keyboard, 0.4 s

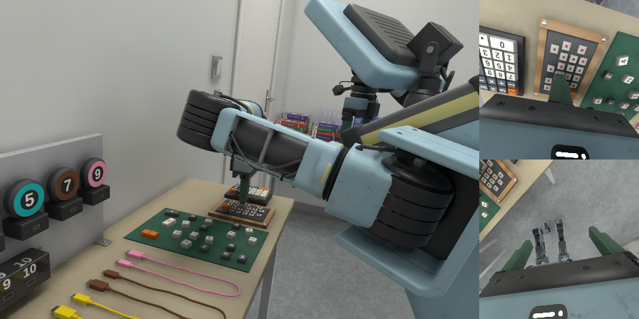R 331 165 887, 0 100 0, 68 0 73, 110. L 47 355 879, 0 100 0, -31 0 -95, 0. Base. Camera 398, 3 27 96, 99 -10 0

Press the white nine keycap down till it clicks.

L> f20
